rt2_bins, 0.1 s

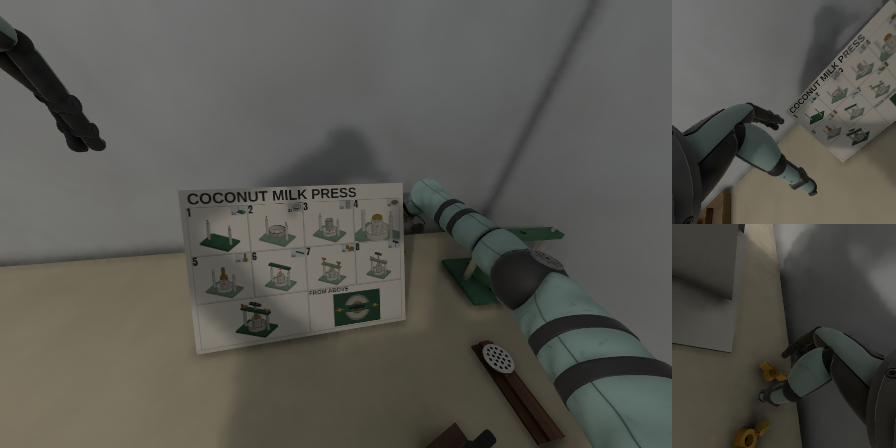R 731 -276 25, 0 0 -100, 58 82 0, 35, tips 13 6 105, 13 71 106, 5 36 62. L 426 146 391, 0 0 -100, -100 0 0, 81, tips 13 10 103, 18 -89 104, 3 -90 105. Base. Camera 238 -20 453, 80 -20 -57, -20 -98 6

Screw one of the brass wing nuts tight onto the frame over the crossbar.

0 127 128 125 128 128 128 152 128 128 128 128 128 128 128 128 128 128 128 128 128 128 128 0 128 128 128 128 128 128 128 128 128 128 128 128
